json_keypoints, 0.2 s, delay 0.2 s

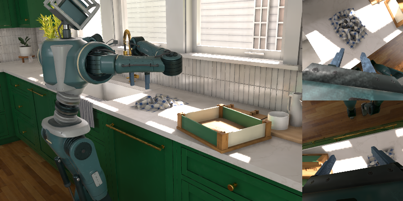R 306 -174 199, 0 0 -100, 0 100 0, 110. L 390 134 235, 41 -39 -82, -70 -71 -1, 51. Base. Camera -621 -1368 545, 62 74 -27, 76 -65 -4
{"right": {"points": [306.3, -173.9, 318.7, 306.3, -239.0, 198.7, 306.3, -109.0, 198.7]}, "left": {"points": [341.5, 181.0, 334.0, 365.6, 108.6, 234.8, 415.2, 158.6, 235.4]}, "base": [0.0, 0.0, 0.000]}

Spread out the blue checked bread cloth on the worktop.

{"right": {"points": [346.6, -160.5, 306.4, 324.4, -199.7, 186.1, 352.3, -112.2, 187.4]}, "left": {"points": [360.5, 168.6, 321.4, 374.8, 101.1, 218.4, 424.0, 139.2, 219.1]}, "base": [-0.1, 0.2, 0.000]}
